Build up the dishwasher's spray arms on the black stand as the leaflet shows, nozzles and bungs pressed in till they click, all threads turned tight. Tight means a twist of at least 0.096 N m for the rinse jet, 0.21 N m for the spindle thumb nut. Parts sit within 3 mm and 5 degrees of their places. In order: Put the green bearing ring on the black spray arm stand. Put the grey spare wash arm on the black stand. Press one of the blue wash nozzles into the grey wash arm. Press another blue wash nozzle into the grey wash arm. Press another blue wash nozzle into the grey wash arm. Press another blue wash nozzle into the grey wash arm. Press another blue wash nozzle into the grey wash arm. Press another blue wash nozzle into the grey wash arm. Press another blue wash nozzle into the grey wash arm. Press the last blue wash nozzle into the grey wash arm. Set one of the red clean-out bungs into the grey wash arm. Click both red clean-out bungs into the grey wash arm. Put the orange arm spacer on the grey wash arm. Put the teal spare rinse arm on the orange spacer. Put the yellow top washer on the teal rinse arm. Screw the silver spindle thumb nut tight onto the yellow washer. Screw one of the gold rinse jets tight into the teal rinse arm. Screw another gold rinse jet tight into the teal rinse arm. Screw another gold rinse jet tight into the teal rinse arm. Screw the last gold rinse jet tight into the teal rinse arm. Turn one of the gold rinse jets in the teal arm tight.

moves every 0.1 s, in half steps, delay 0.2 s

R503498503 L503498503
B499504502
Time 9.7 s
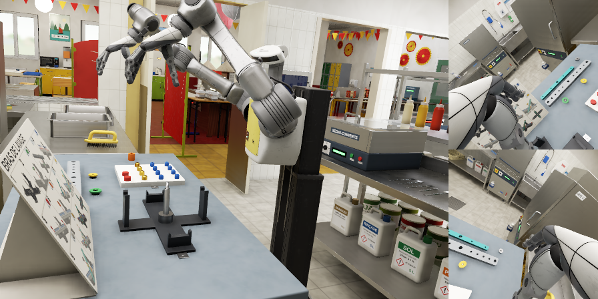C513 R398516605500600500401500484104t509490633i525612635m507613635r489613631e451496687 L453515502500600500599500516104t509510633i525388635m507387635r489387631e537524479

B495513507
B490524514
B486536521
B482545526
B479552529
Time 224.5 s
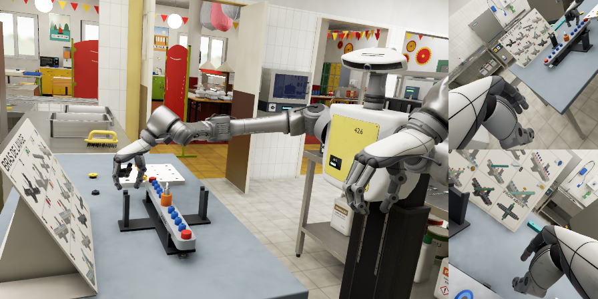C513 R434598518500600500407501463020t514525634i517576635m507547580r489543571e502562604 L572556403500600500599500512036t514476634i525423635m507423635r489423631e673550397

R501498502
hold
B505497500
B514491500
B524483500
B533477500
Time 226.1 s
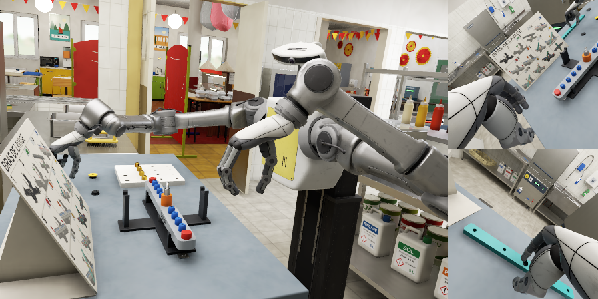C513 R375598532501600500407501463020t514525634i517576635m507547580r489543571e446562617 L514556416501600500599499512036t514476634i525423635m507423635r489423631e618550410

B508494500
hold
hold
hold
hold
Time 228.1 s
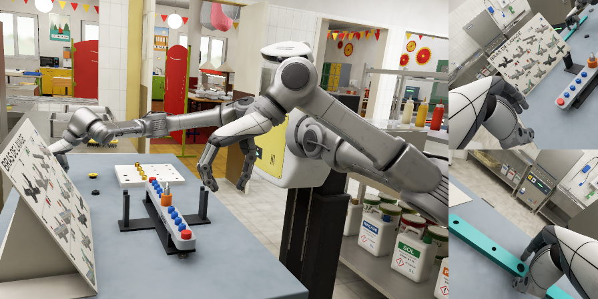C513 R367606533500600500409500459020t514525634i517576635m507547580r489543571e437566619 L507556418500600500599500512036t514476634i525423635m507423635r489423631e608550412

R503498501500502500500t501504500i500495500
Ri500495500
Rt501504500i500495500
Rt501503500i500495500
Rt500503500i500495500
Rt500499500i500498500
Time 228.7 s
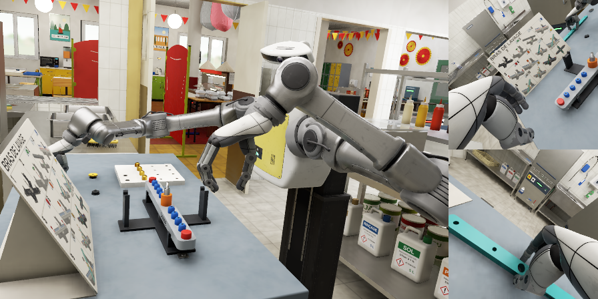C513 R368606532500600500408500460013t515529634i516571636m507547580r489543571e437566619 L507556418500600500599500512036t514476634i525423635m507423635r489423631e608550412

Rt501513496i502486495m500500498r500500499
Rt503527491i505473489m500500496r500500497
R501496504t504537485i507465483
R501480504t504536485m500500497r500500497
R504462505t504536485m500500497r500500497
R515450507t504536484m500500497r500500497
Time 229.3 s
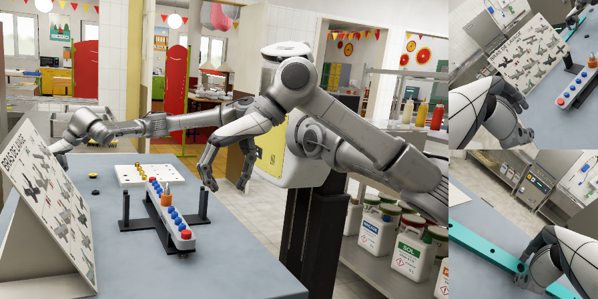C513 R368606533500600501408501460009t515532634i518567635m507547577r489544568e437566619 L507556418500600500599500512036t514476634i525423635m507423635r489423631e608550412

R528444513500498500500t504536484m500500497r500500497
R552450523500490500500t504536484m500500497r500501497
R574460532500480500500t504535485i507465483m500500497r500501497e507486564
R589468533499472498500t504535485m500500497r500501497e509484569
R595466526499468498500t504535485m500500497r500501498
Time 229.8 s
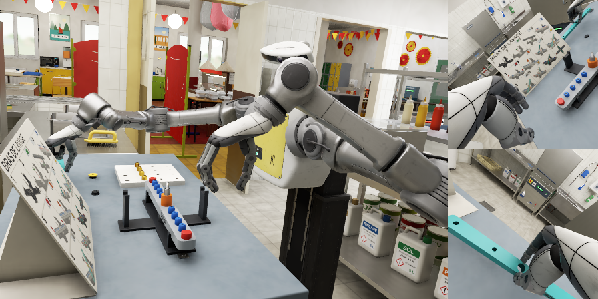C513 R376593536499600500411500455009t516532634i517567635m507547572r489544563e437562625 L507556418500600500599500512036t514476634i525423635m507423635r489423631e608550412

R597468515501466497500t504536484m500501498
R598466506501466497500t504536484m500501498r500502499
R594468494501464497500t504536484
R589470486501464497500t504535485
R583470477499464496500t504535485
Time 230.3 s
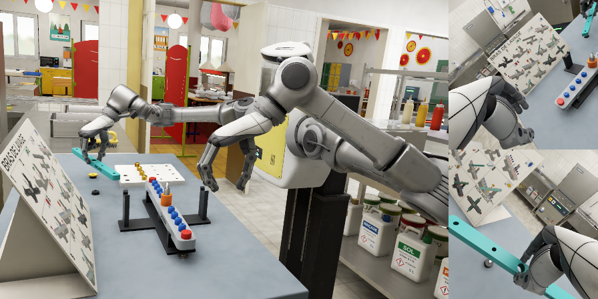C513 R402585540498600500428499430010t516532634i517567635m507548568r489546560e440558641 L507556418500600500599500512036t514476634i525423635m507423635r489423631e608550412

R582470467499464496500t504536484
R578472458501464497500t504536484
R573474451501464497500t504536484
R571474445499462498500t504536484
R569474440499462498500t504536484
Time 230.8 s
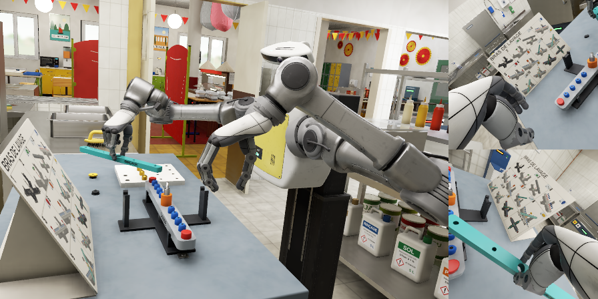C513 R424577531499600501455500411010t516532634i517567635m507548567r489547560e439555639 L507556418500600500599500512036t514476634i525423635m507423635r489423631e607550412

R566476437499464498500t504535484
R565478433499466498500t504535484
R564478431497464499500t504535485
R563480429498464501500t504535485
R561482430500464500500t504535485
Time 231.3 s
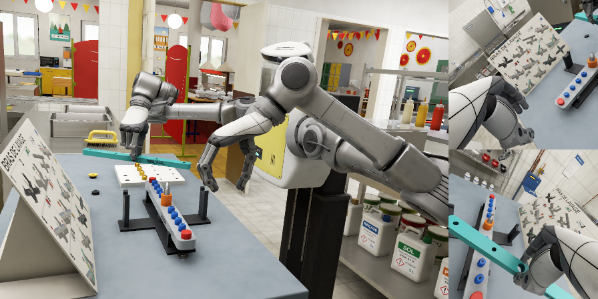C513 R442572513500600501488501401010t516532633i517567635m507548567r489547560e435552622 L507556418500600500599500512036t514476634i525423635m507423635r489423631e607550412

R559482431499466498500t504536485
R562482432497466499500t504536485
R561486436498466501500t504535485
R557490442498468501500t504536485
R549498454497474499500t504536484
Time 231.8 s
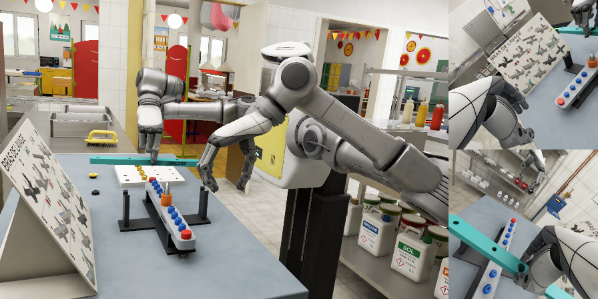C513 R459567493500600501522501403010t516532634i517567635m507548567r489547560e435548600 L507556418501600500599499512036t514476634i525423635m507423635r489423631e607550412

R536514470497484499500t504536484
R522528483t504536485
R511528494500500500500t504536485e504514492
R504520500t504536485e501506497
R503512503t504536484
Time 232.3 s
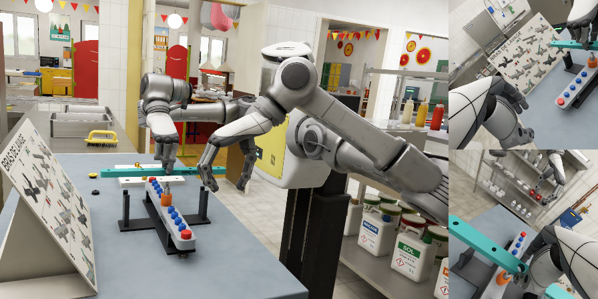C513 R468572482500600500538500408010t516532634i517567635m507548567r489547560e438549586 L507556418500600500599500512036t514476634i525423635m507423635r489423631e607549412

Rt504536484
Rt504536484
Rt504536484
R501498504t504536484
R501510504t504536484
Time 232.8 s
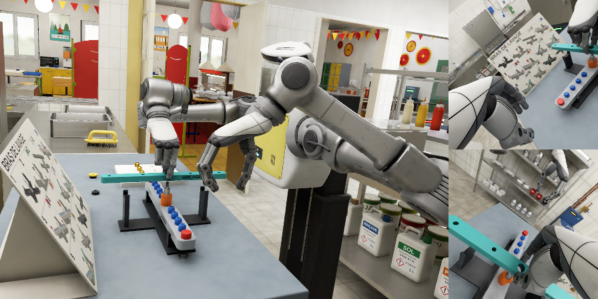C513 R469574482500600500538500407010t516532634i517567635m507548567r489547560e438550586 L507556418500600500599500512036t514476634i525423635m507423635r489423631e607550412

R503526501t504536484
R503534501t504536484
R503534503t504536484
R501530504t504536484
R501524504t504536484
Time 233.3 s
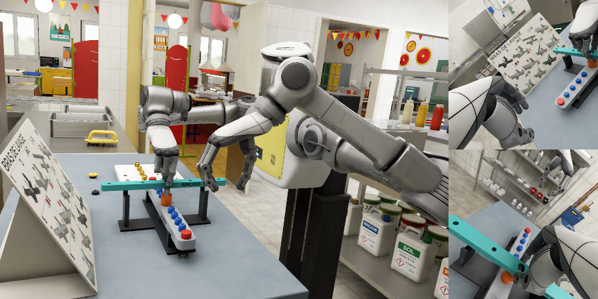C513 R469580482500600500538500407010t516532634i517567635m507548567r489547560e438554586 L507556418500600500599500512036t514476634i525423635m507423635r489423631e607550412

Rt504536485
R501502502t504536485
Rt504536484
Rt504536484
Rt502528490i505473489
Rt501510497i502490497
R501498502500502500500t500499500i500501500
hold
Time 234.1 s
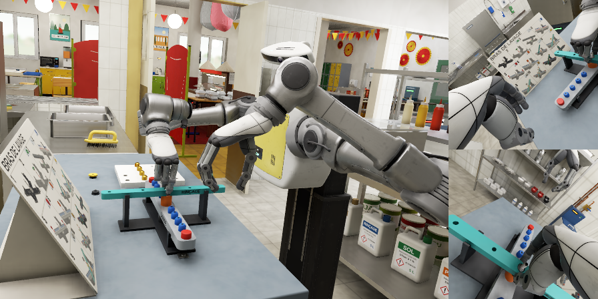C513 R469585482500600500538500407010t516532634i516568635m507548567r489547560e438557587 L507556418500600500599500512036t514476634i525423635m507423635r489423631e607550412

hold
Rt500500499i500501500
R501496504t500498500i500502500
R501480504t499494500i500507500m500499504r500499503
R501460504t499492500i500509500m500499506r500497506
R498444507t499492500i500509500m499500507r500497507
R492436512t499496500m499500507r500498507
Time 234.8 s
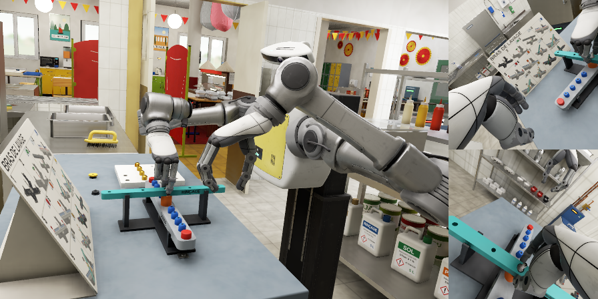C513 R469583482500600500537500407017t515527634i517573635m507548568r489547561e438556587 L507556418500600500599500512036t514476634i525423635m507423635r489423631e607550412

R476450528500508500500m500500506
R461472545498518501500r500500503
R445494564500526500500m500500502
R432504575500532500500
R428510581500536500500
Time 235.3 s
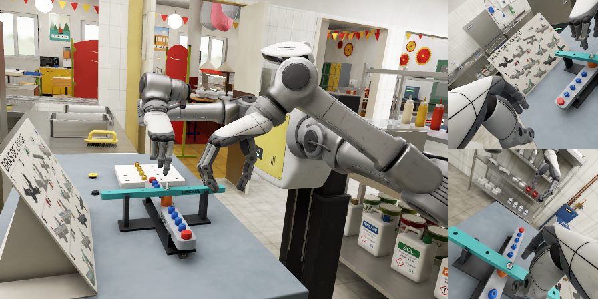C513 R464571488500600500531500405028t514520634i516582635m507547579r489543571e436549592 L507556418500600500599500512036t514476634i525423635m507423635r489423631e607550412

R428512581500536500500
R428514581502536499500
R427512579502536499500
R427512579501536502500
R428514581501536502500
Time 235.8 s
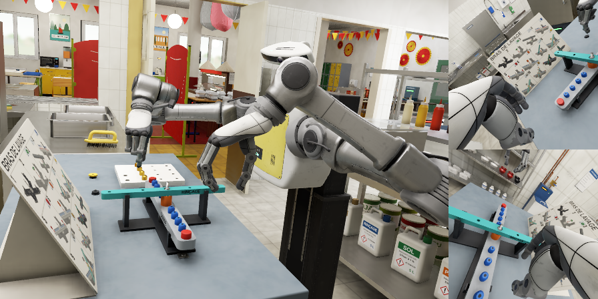C513 R444573509500600500498500400028t514520634i517582635m507547580r489543571e435552617 L507556418500600500599500512036t514476634i525423635m507423635r489423631e607550412

R428516581500536500500
R427516579502536499500
R427518579503536501500
R429520578501534502500
R429522578500534500500
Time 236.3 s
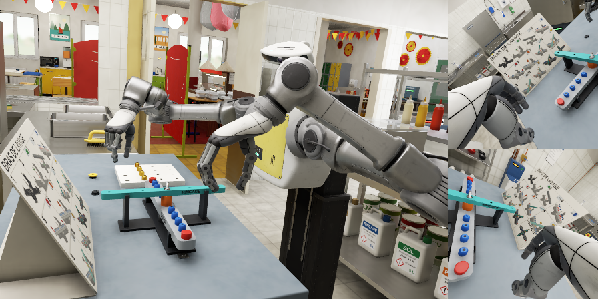C513 R423578530501600500464500407028t514520634i517582635m507547580r489543571e439554638 L507556418500600500599500512036t514476634i525423635m507423635r489423631e607550412

R429524578500536500500
R429526578501536502500
R429528578501534502500e519500538
R434530574501532502500e516502530
R441532565501530502500
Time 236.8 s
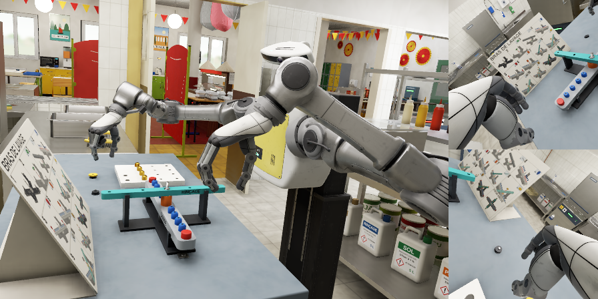C513 R403584551501600499435500424028t514520634i517582635m507547580r489543571e445557654 L507556418500600500599500512036t514476634i525423635m507423635r489423631e607550412

R460542547501520502500
R476544528
R490538512
R500528504
R503514501500500500500
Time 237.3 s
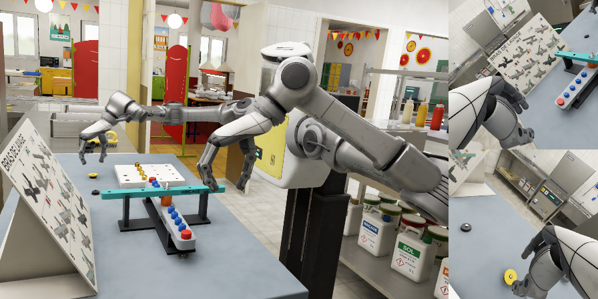C513 R389595566500600500420500440028t514520634i517582635m507547580r489543571e449560661 L507556418500600500599500512036t514476634i525423635m507423635r489423631e607550412

hold
hold
hold
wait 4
R503508501
R504518500
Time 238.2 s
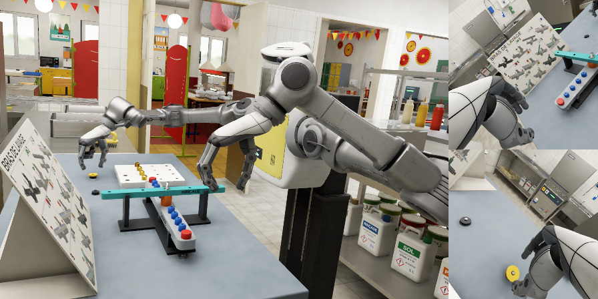C513 R389599566500600500420500440028t514520634i517582635m507547580r489543571e449562661 L507556418500600500599500512036t514476634i525423635m507423635r489423631e607550412

R503526503
R501526502
R501522502
R503514501
R503506501
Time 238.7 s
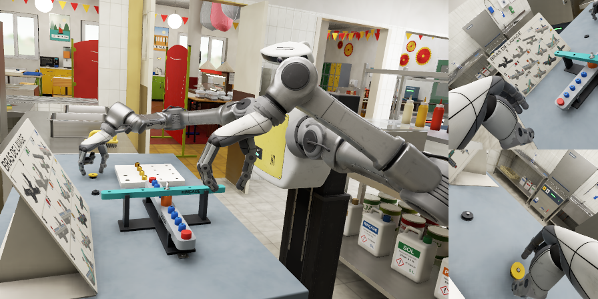C513 R389604566500600500420500439028t514520634i517582635m507547580r489543571e450565661 L507556418500600500599500512036t514476634i525423635m507423635r489423631e607550412

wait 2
Rt500501500i500499500
Rt501504500i500495500
hold
Rt501504500i500495500
Ri499495500
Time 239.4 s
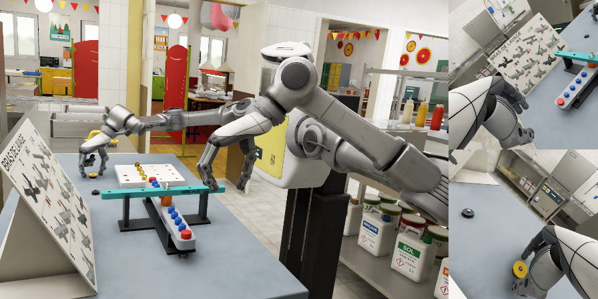C513 R389606566500600500420500440025t514522634i517579635m507547580r489543571e450566661 L507556418500600500599500512036t514476634i525423635m507423635r489423631e607550412

Rt500503501i499495500
Ri500495500
Rt500504500i500494500
Rt501506500i500494500
Rt500501500i500499500
